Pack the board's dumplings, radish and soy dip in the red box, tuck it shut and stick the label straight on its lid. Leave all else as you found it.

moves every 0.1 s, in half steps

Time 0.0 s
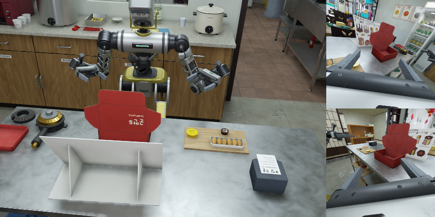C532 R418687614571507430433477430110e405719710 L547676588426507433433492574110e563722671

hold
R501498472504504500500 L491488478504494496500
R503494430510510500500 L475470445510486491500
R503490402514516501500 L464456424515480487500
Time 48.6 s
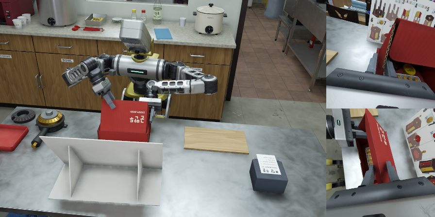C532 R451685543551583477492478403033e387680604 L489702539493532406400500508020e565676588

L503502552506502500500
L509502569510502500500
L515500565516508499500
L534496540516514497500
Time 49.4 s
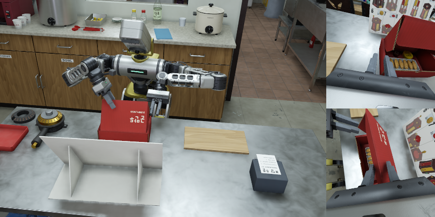C532 R452685543551583477492478403033e387680604 L497701553484544412402501518020e578676598

hold
hold
L519494489506500498500
R500504500498502500500 L539486480512500497500
R502512508486502501500 L547480476514502497500
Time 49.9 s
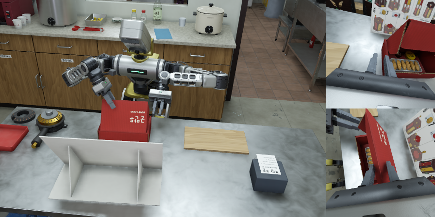C532 R452685543551582476492477403033e387680604 L501699551485548414402501518020e581676601

R501522518472500503500 L545480476514502497500
R501528524466500502500 L541478472506502492500
R501530522466500502500 L538474466498504490500e517498525
R501532520466500504500 L536474462497506488500e515496523
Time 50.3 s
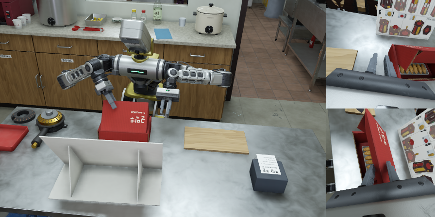C532 R452690548550575457492455411033e377687609 L510695544485554417402505521020e587676608

R501534518466500504500 L542472460495506486500
R501534516466500502500 L558468453491508478500
R501536514466500502500 L577466446489510471500
R501536512466500504500 L588476452487512469500
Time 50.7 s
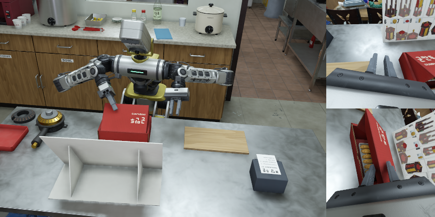C532 R452696551548563438493433426033e370695615 L522688534488551415406521526020e590677614

R501534512472498503500 L594488463488514467500
R501524512496498500500 L597498473486514465500
R501512512524500499503 L595500479486514465500
R502502510538500498500 L597502479488514465500
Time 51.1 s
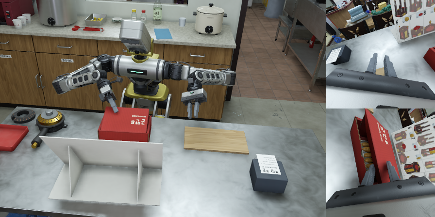C532 R453701554548560436494430429037e368699617 L543686528491545411417546532020e596684625

R500498510540500496504 L595502479488514465500
R501498514540500496500 L595502477486514465500
R501498518538500498512 L593502477488514465500
R503502522538500498500 L593502477488514465500
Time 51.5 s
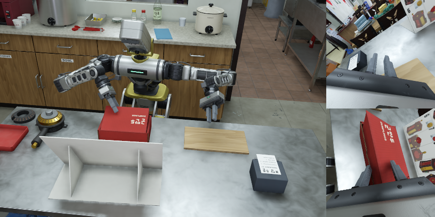C532 R453700557549575456492453412055e371694613 L563687522492538408435568534020e599688634

R501508524536500498517 L593502475486514465503
R501516518522500499500 L595500475486514465500
R500520510508500498500 L593500475488514465500
R500530508 L593500475488514465500
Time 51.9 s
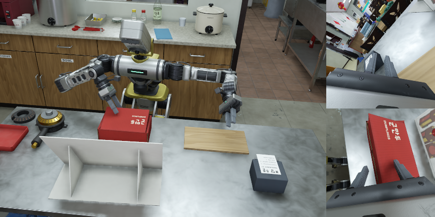C532 R453702560551581469492469405072e373694612 L584687517491531405458585532023e600689638

R500532506 L591502474488514465500
R500526504 L589502476488514465500
R500520502 L585502476488512467500
R500516500 L583502476488512467500
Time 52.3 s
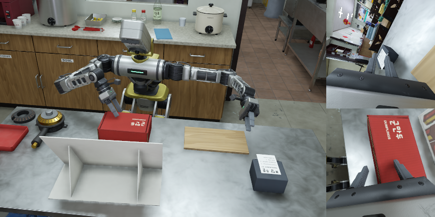C532 R453707561551580469492469405072e372697613 L603687511488525404483595526023e599688634

R500514500 L583504478490514467500
R500510500 L563500483491510476500
hold
R500492502 L504498498498500496500
